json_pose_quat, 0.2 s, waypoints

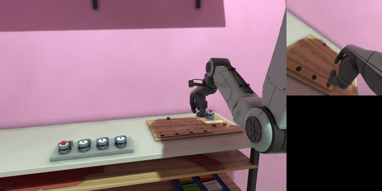R 69 -553 78, 1 -2 -100, 2 -100 2, 13, tips 22 34 128, 23 80 130, 8 52 89, -13 49 79. Base. Camera 385 254 378, -9 -97 -23, -99 10 -4
{"arm": {"position": [0.069, -0.553, 0.078], "rotation": [0.011, 1.000, 0.009, 0.006], "gripper": 0.013, "thumb": [0.022, 0.034, 0.128], "index": [0.023, 0.080, 0.130], "middle": [0.008, 0.052, 0.089], "ring": [-0.013, 0.049, 0.079]}, "base": [0.000, 0.000, 0.000]}

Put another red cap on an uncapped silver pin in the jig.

{"arm": {"position": [0.009, -0.566, 0.071], "rotation": [0.012, 0.999, -0.035, 0.001], "gripper": 0.014, "thumb": [0.022, 0.033, 0.128], "middle": [0.008, 0.052, 0.090]}}
